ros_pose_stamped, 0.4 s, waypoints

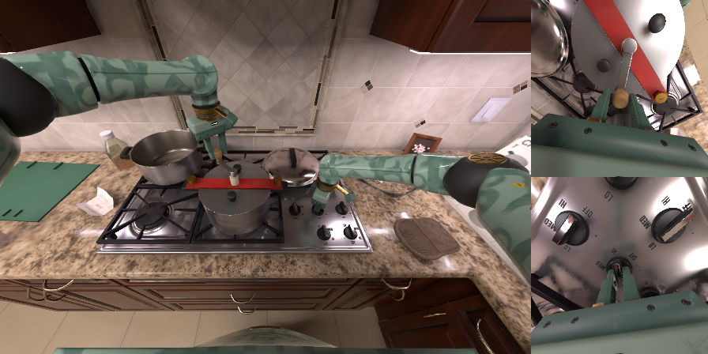R 513 -201 35, 0 0 -100, -86 51 0, 13. L 554 149 263, -1 -1 -100, -64 77 0, 31. Base. Head 0 45. Camera 111 1 597, 71 0 -71, 0 -100 0
right_pose: {position: {x: 0.5126, y: -0.2013, z: 0.0352}, orientation: {x: -0.494, y: 0.869, z: 0.002, w: 0.001}}
right_gripper: {position: 0.0128}
left_pose: {position: {x: 0.5544, y: 0.1494, z: 0.2626}, orientation: {x: 0.339, y: -0.941, z: 0.002, w: 0.004}}
left_gripper: {position: 0.0311}
base: {forward: 0.0000, left: 0.0000, turn_left: 0.000}
head: {pan: 0.001, tilt: 0.785}

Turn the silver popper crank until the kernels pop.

right_pose: {position: {x: 0.5142, y: -0.2042, z: 0.0357}, orientation: {x: -0.493, y: 0.870, z: 0.001, w: 0.000}}
right_gripper: {position: 0.0000}
left_pose: {position: {x: 0.5719, y: 0.1078, z: 0.2625}, orientation: {x: 0.065, y: -0.998, z: 0.003, w: -0.002}}
base: {forward: -0.0001, left: 0.0001, turn_left: 0.000}
